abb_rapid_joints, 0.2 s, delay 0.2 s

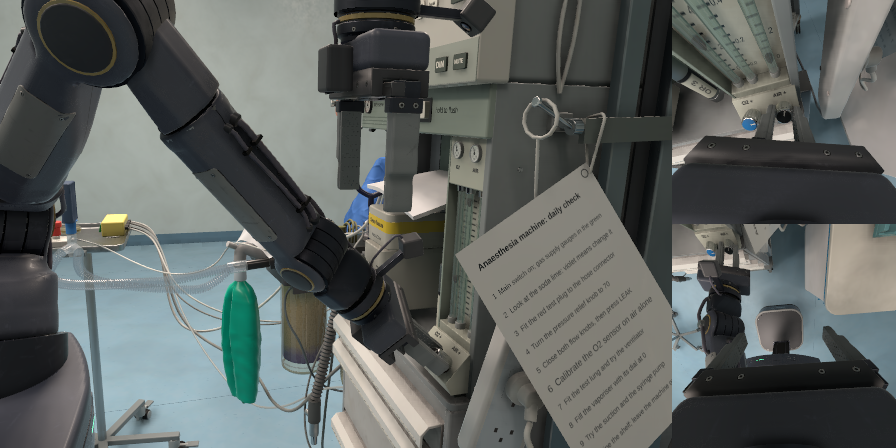R joints -27 23 4 81 -19 86 34, 439 -78 300, 0 0 -100, 0 -100 0, 110. L joints -59 70 -55 107 -21 -16 39, 589 59 54, 75 0 -66, -23 -94 -25, 24. Torso joints 531. Camera 283 -490 360, 29 93 -21, 96 -29 2
T_ROB_R: MoveAbsJ [-26.9,23.2,4.3,81.5,-18.8,86.3,34.1], vmax, fine, tool0;
T_ROB_R: g_MoveTo 110.0;
T_ROB_L: MoveAbsJ [-58.7,69.6,-54.7,106.9,-20.6,-15.9,39.2], vmax, fine, tool0;
T_ROB_L: g_MoveTo 23.8;
Set_torso [531.3];

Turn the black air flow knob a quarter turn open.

T_ROB_L: MoveAbsJ [-63.8,78.0,-64.6,106.9,-41.6,-21.8,19.1], vmax, fine, tool0;
T_ROB_L: g_MoveTo 0.0;
